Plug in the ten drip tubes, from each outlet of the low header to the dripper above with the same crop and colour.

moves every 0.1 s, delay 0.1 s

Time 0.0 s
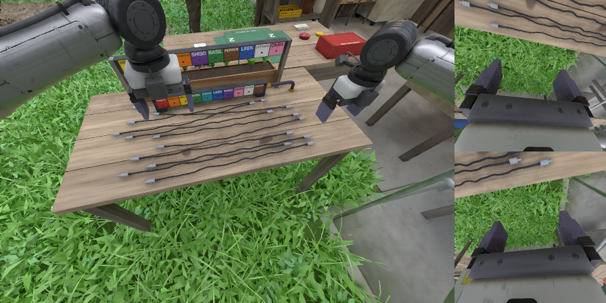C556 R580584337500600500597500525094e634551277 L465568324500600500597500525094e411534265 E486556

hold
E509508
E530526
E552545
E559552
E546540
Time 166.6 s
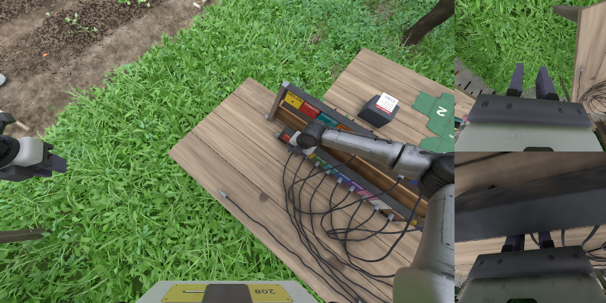C569 R577675317501600501575500434025e627587266 L388604277500600500594500534025e348566206 E500569

R501506500
R500505500501500499500
hold
hold
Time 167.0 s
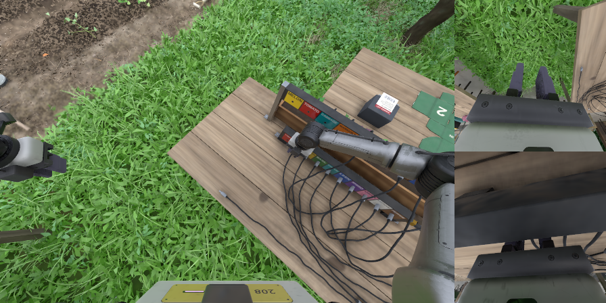C569 R577677317502600503575500434025e626588266 L388604277500600500594500534025e348566206 E500569

R500499500500500500475
hold
hold
hold
hold
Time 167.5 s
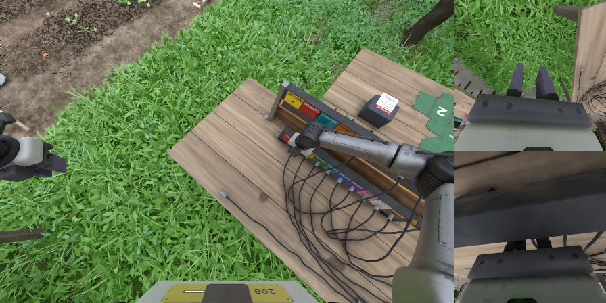C569 R577676317502600503575500434013e626588266 L388604277500600500594500534025e348566206 E500569

hold
R501500501
R505497505499500501500
R509495510498500502500
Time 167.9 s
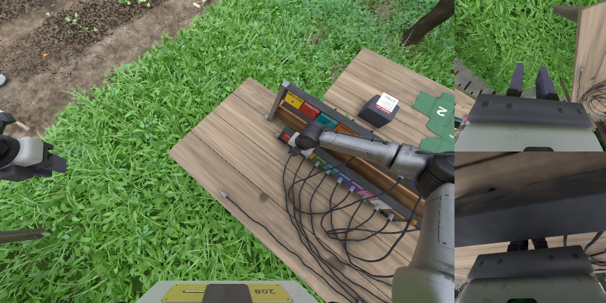C569 R577676317502600502575500434012e626588266 L388604277500600500594500534025e348566206 E500569

R511494512
R513494515501501499500
R514494516
R513494515
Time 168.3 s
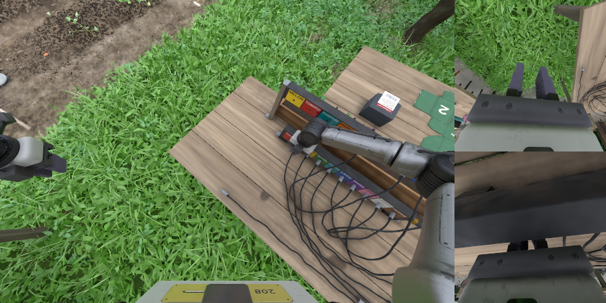C569 R578676318500600499575500434012e627587267 L387603277500600499594500534025e348566207 E500569

R507496508502501499500
R501499500
R499499498
hold
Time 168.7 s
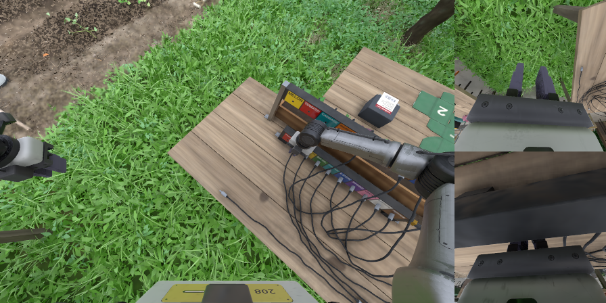C569 R577676317500600500575500434012e626589266 L388604277500600500594500534025e348566206 E500569

R500499499500500500500
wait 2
R499499498500500500513
hold
R499499498
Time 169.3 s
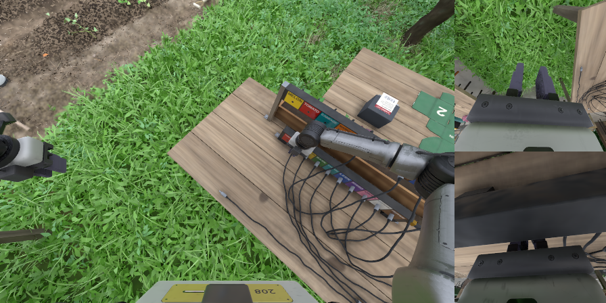C569 R577676317500600500575500434012e626589266 L388604277500600500594500534025e348566206 E500569

hold
hold
hold
hold
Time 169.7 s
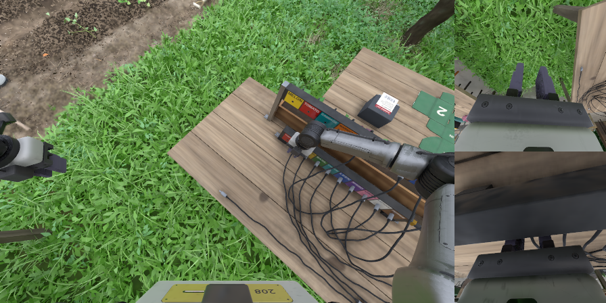C569 R577676316500600500575500434025e626588266 L388604277500600500594500534025e348566206 E500569

hold
hold
R496490496
R490478490
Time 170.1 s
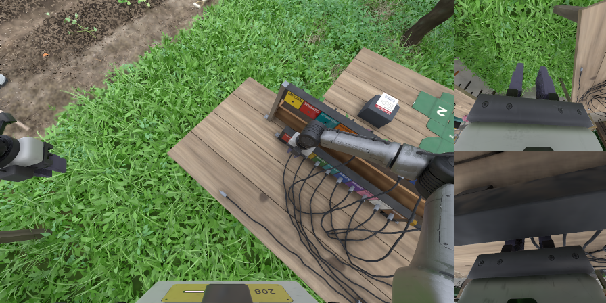C569 R576675316500600500575500434025e627588266 L388604277500600500594500534025e348566206 E500569

R481469481500499500500
R473467473500497500500e505485499
R464467470500492500500
R459469471500486500500
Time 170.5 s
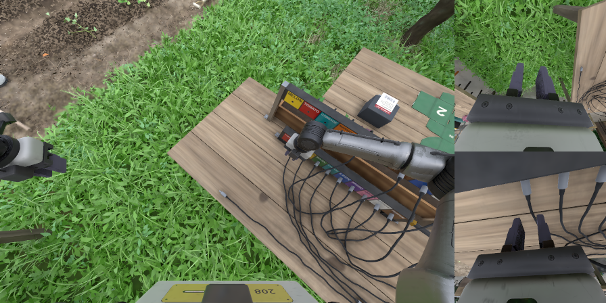C569 R566661306500600501579501438025e629582265 L388604277500600500594500534025e348566206 E500569

R455472473499483500500
R454473474499482500500
R454473474499481500500e477491524
R454472474500481500500
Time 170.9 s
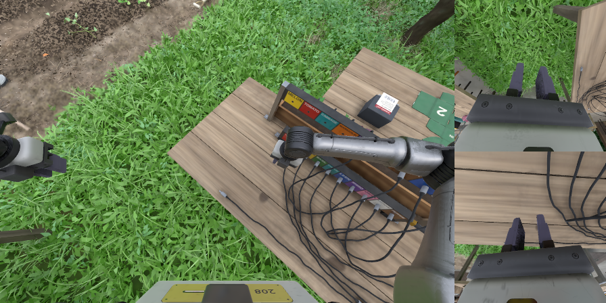C569 R547650295500600501592500460025e622580273 L388604277500600500594500534025e348566206 E500569

R454473474500481500500
R455473474499481500500
R455473474499481500500
R455473475500481500500e456486528
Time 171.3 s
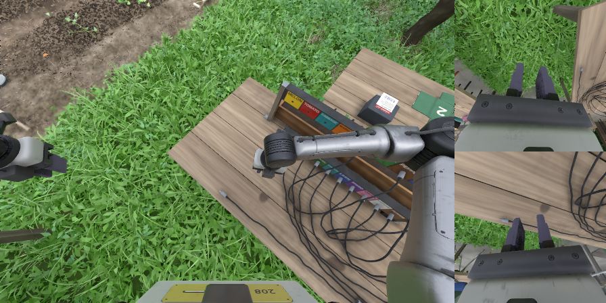C569 R529638284500600500599500486025e609576284 L388604277500600500594500534025e348566206 E500569

R454473474500481500500e453486527
R455475475500481500500e450487524
R458482476499480500500
R462492479499480500500
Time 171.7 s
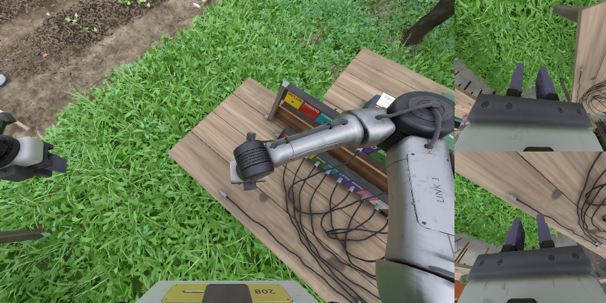C569 R510629274501600501599499514025e589571294 L388604277500600500594500534025e348566206 E500569

R469505482500480500500
R476517486500480500500
R484532491500480500500
R490543495499480501500
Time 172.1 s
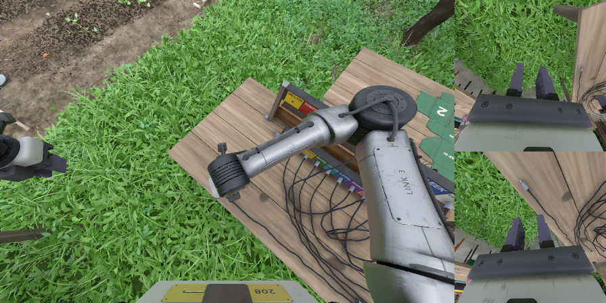C569 R500635268501600501591499542025e575575297 L388604277500600500594500534025e348566206 E500569

R495552497500480501500
R499557499500481500500e494528496
R500559500500481500500e493527495
R500556501500482500500e493526494
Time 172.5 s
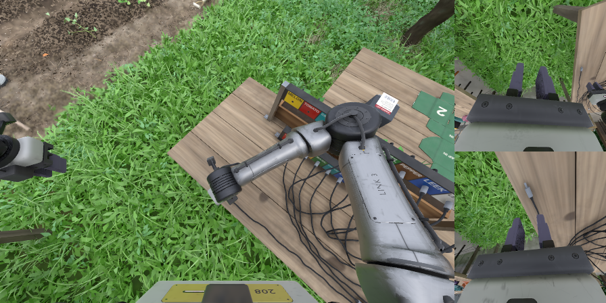C569 R498658267500600500576500566025e571588295 L388604277500600500594500534025e348566206 E500569

R500547500500485500500e494524494
R501535500500489500500e495517495
R501519500500494500500
hold
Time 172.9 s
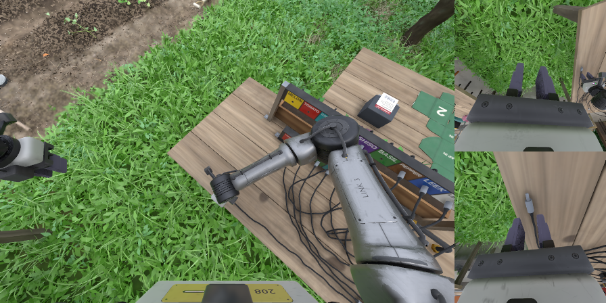C569 R499673267501600500563500577025e569595293 L388604277500600500594500534025e348566206 E500569

R500500500
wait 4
R500499501
hold
hold
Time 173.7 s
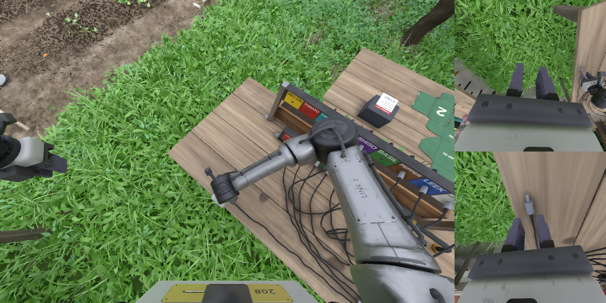C569 R499673267500600500563500577025e569595293 L388604277500600500594500534025e348566206 E500569

hold
R500511500
R500522500
R500528499
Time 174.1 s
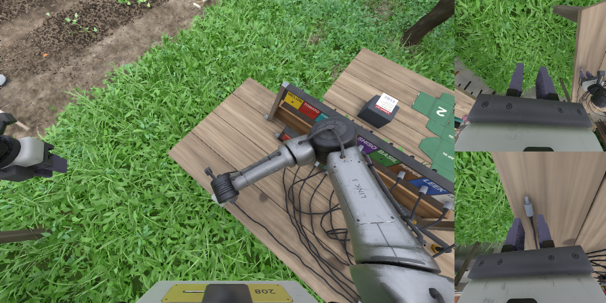C569 R499677268501600500564500577025e569598292 L388604277500600500594500534025e348566206 E500569

R500525499
R500516500
hold
hold
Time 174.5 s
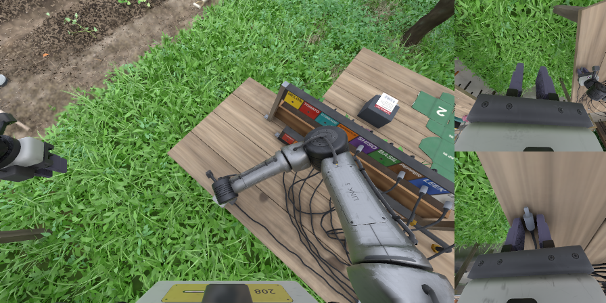C569 R499684267501600500563500577025e568603290 L388604277500600500594500534025e348566206 E500569

R500500500500500501475
hold
R501500500500500500500
hold
hold
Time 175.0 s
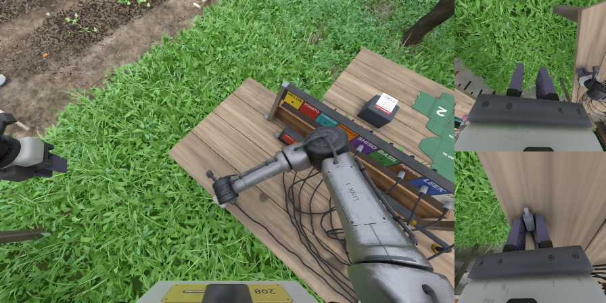C569 R499684267500600500563500577013e569603290 L388604277500600500594500534025e348566206 E500569

hold
hold
hold
R501488501500501500500e501491504
R503478503500503500500e505484506
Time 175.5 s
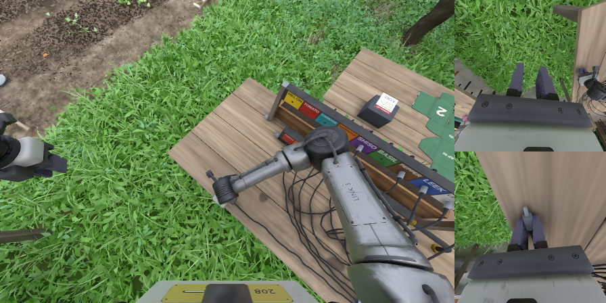C569 R499684267500600500564500577012e569601291 L388604277500600500594500534025e348566206 E500569

R512479510500509500500
R521488516500515500500
R527495520500519500500
R528498521500520500500
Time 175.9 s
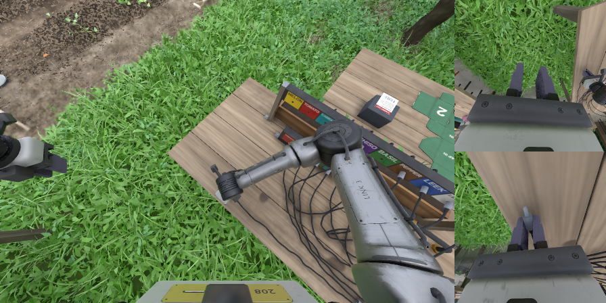C569 R505677272500600500575500567012e578597291 L388604277500600500594500534025e348566206 E500569

R527500521500520500500
R526500521500520500500
R526500522500520500500e526494493
R526500522500520500500
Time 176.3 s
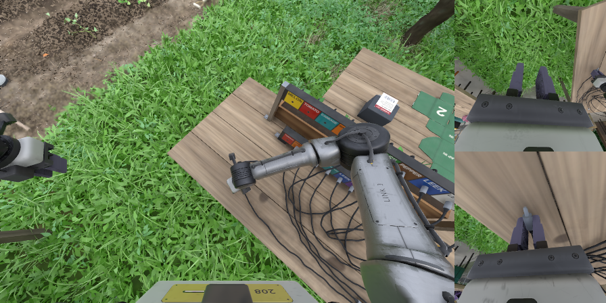C569 R516676281500600500591500542012e591595288 L388604277500600500594500534025e348566206 E500569

R525499523500519500500
R525500522500519500500
R525500522501520500500
R525500522501520500500
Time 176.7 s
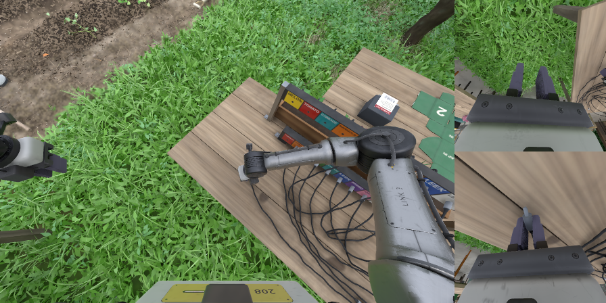C569 R526676290500600500599500516012e601594284 L388604277500600500594500534025e348566206 E500569

R525500523500520500500
R525500523500520500500
R525499523500520500500e515494493
R525499522500519500500
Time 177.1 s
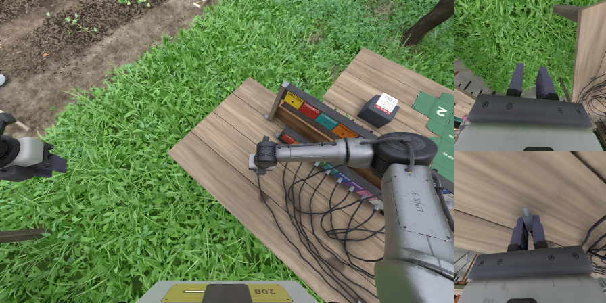C569 R537676299500600500599500487012e608593280 L388604277500600500594500534025e348566206 E500569

R525498523500519500500
R525498523500520500500
R525497522500520500500
R525497523500520500500
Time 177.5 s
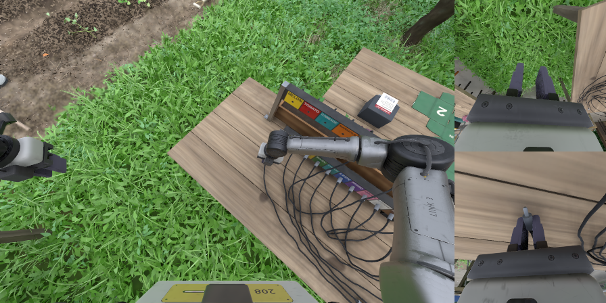C569 R547675309500600500591500459012e613591277 L388604277500600500594500534025e348566206 E500569

R526497523500519500500
R527497523500518500500
R526497520501513500500e507495496
R523498515501507500500e506494497
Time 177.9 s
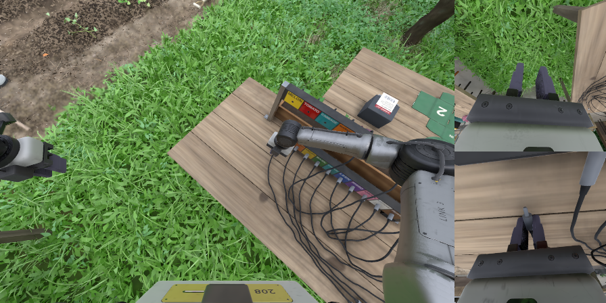C569 R558674318500600500578500437012e617590275 L388604277500600500594500534025e348566206 E500569

R514499509
R505500503
R500500500
hold
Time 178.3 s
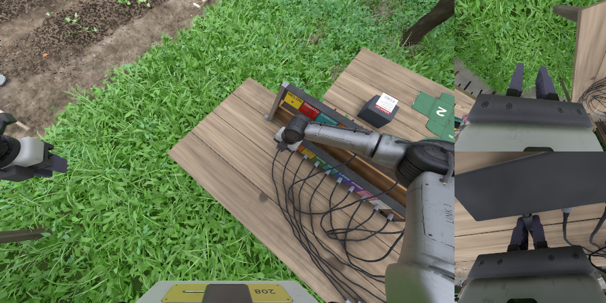C569 R563674321500600501575501434012e618589274 L388604277500600500594500534025e348566206 E500569

hold
R503500503499500500500
R505500507
R508500511
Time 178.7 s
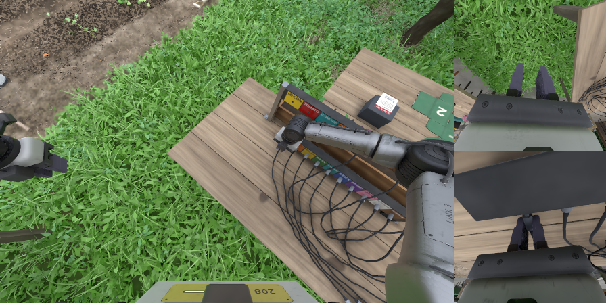C569 R564674322500600500575500434012e617589274 L388604277500600500594500534025e348566206 E500569

R510500512
R511498513
R513496516501501499500
R513495516502501498500
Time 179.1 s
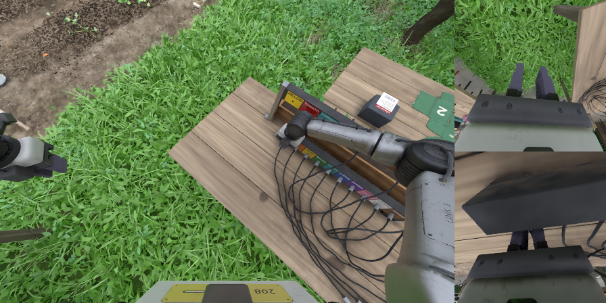C569 R566674326499600499575500434012e617589275 L388604277500600500594500534025e348566207 E500569

R515495517
R515495518
R512495514
R506497507
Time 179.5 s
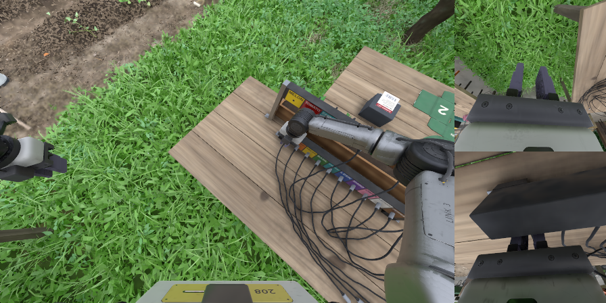C569 R568674327499600498575499434012e617589275 L388604277500600499594500534025e348566207 E500569

R500499500502500499500
R498499498
hold
hold
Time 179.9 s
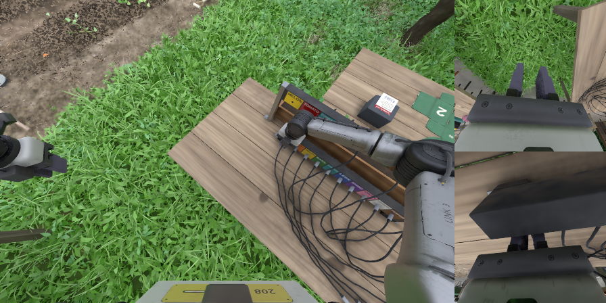C569 R567674326500600500575500434012e617590274 L388604277500600500594500534025e348566206 E500569

R499499499501500500513
hold
hold
hold
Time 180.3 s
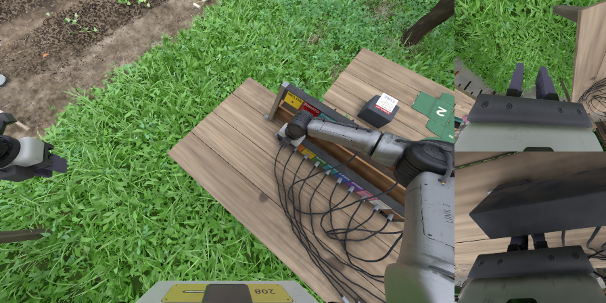C569 R567674326500600500575500434018e617590274 L388604277500600500594500534025e348566206 E500569

hold
hold
hold
hold
R495490494
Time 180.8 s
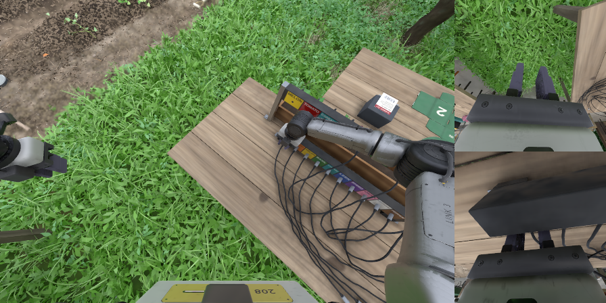C569 R567674326500600501575500434025e617590274 L388604277500600500594500534025e348566206 E500569

R491479488
R488470476500501500500e512483495
R490468466499503500500e516481491
R505469460499505500500
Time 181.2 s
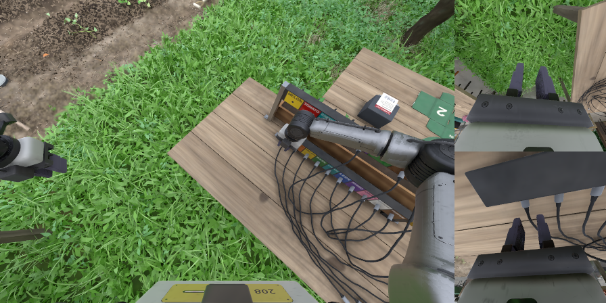C569 R562663317500600500574500433025e622584272 L388604277500600500594500534025e348566206 E500569

R523471460500507500500
R535473461500508500500
R538473461499508500500
R538473462499508500500
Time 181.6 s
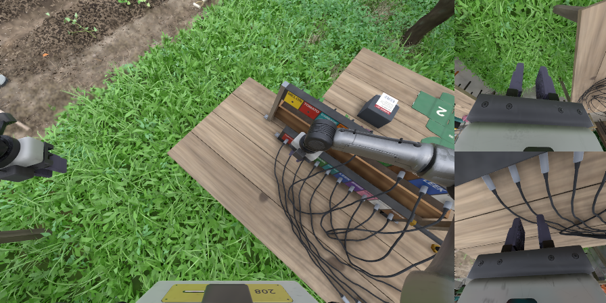C569 R574652301500600501567500426025e637577256 L388604277500600500594500534025e348566206 E500569

R537473462500508500500
R537474462500508500500
R537473462499508500500
R537473462499509500500
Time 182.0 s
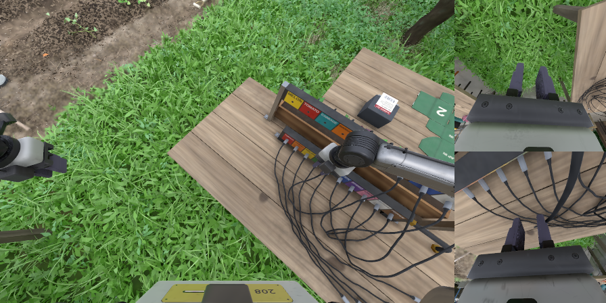C569 R589640285500600501558501418025e648571233 L388604277500600500594500534025e348566206 E500569

R537474462499509500500
R538474462500508500500
R538474462500508500500
R537476461499508500500e498495430
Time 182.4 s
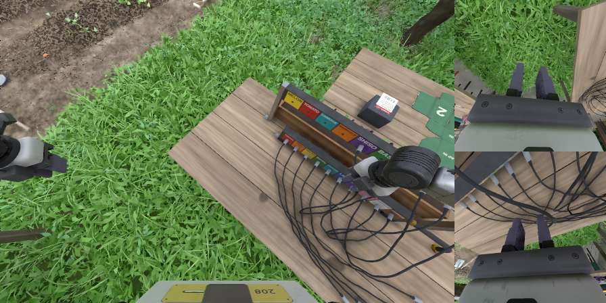C569 R605629269500600501548501412025e653567205 L388604277500600500594500534025e348566206 E500569

R537479460499508499500e493499430
R538483459500508499500e488501430
R538487457500508500500e483498431
R539491456499509500500e478500437
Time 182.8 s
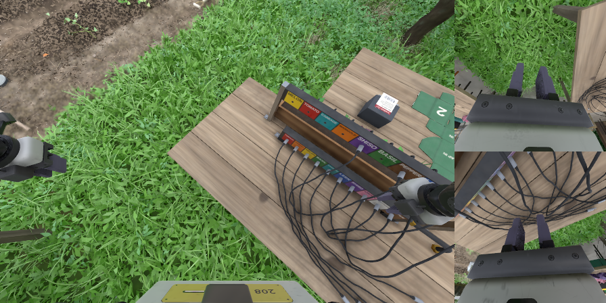C569 R620622252500600501537501407025e648566176 L388604277500600500594500534025e348566206 E500569

R539494456499509500500
R538497456500508500500
R538499455500508500500e470497450
R538500454500508499500e470499457
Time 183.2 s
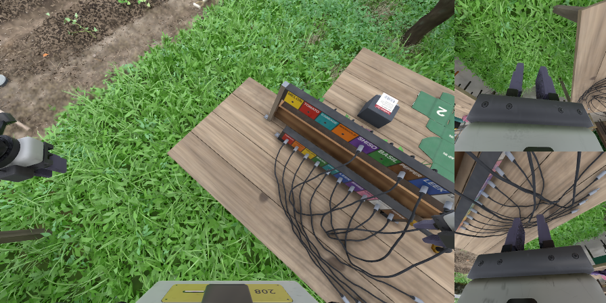C569 R636620234500600500526501403025e637565152 L388604277500600500594500534025e348566206 E500569

R538500454500508499500e470499463
R538500455500508500500e472498467
R538500455500508500500e475498474
R538500455499508500500e478496478
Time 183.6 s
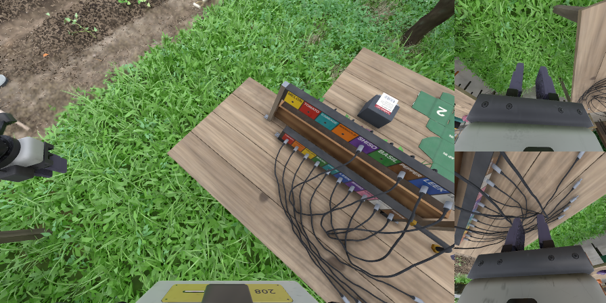C569 R652620215500600501514501401025e625565138 L388604277500600500594500534025e348566206 E500569

R538500454499508499500e481499483
R538500455500508499500
R538500455500508500500
R538500455500508500500
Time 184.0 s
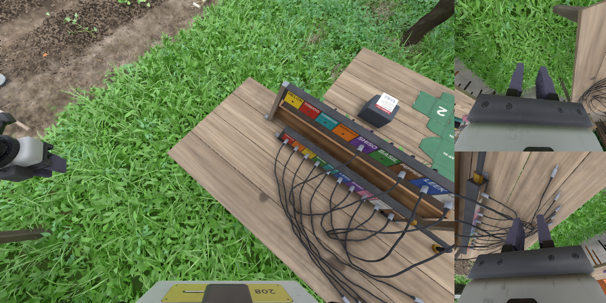C569 R668620196500600501503501400025e618564132 L388604277500600500594500534025e348566206 E500569

R538500455499508499500e496491497
R538503455499509499500e498490499
R537507456500509500500e501498501
R534518460500510500500e504511503
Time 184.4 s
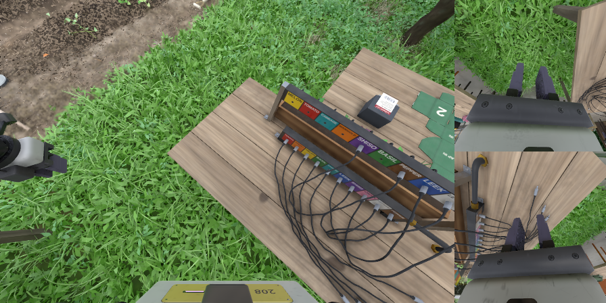C569 R683621177500600500491500400025e617562131 L388604277500600500594500534025e348566206 E500569

R528528466500510500500
R512543482499510499500
R495549498499510499500
R475544513500510499500e496503497
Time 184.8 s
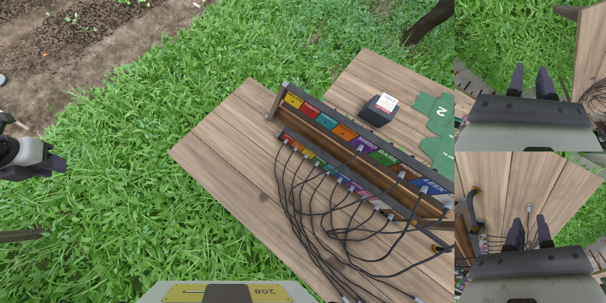C569 R689636168500600500476500403025e619570132 L388604277500600500594500534025e348566206 E500569

R460533520500510500500e496480495
R451521522500509500500e497461498
R450515523500508500500e502456504
R456508520500507500500e507457511
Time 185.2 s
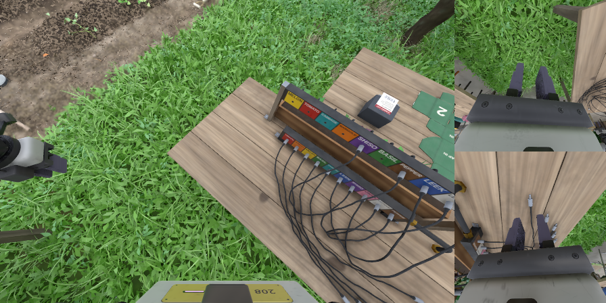C569 R671647177501600500464500407025e618557132 L388603277500600500594500534025e348566206 E500569

R466505516501505501500e509465513
R481503509501503501500e506481509
hold
hold
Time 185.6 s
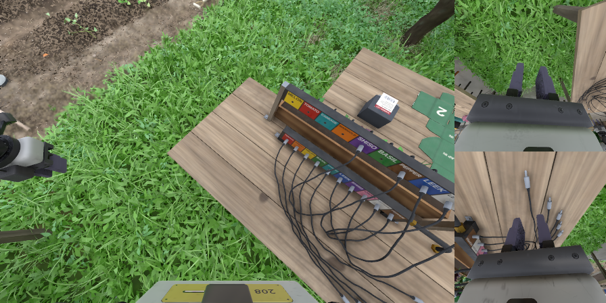C569 R662649181500600500459500409025e620548136 L388604277500600500594500534025e348566206 E500569

R500500500
R501502500
R503512499e511497511
R506525499500501500500e522496522
R510540498500503500500e529508528
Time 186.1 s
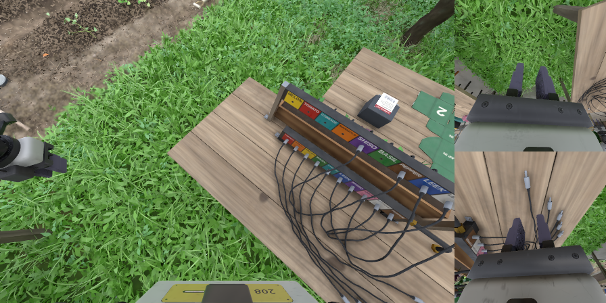C569 R663652180500600500459500409025e625548140 L388604277500600500594500534025e348566206 E500569

R513548497500503500500e526526523
R511545497500503500500e518532515
R508533497e510526508
R505518498e505515504
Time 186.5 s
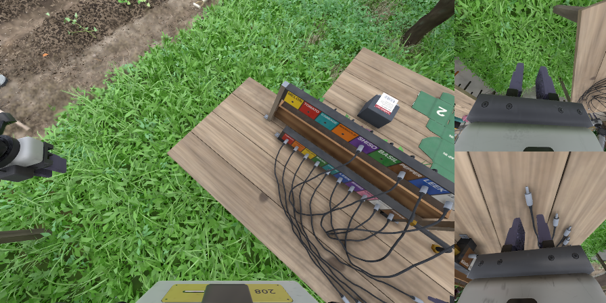C569 R667670179500600501455500411025e633558147 L388604277500600500594500534025e348566206 E500569

Re502505502
hold
hold
R500510500
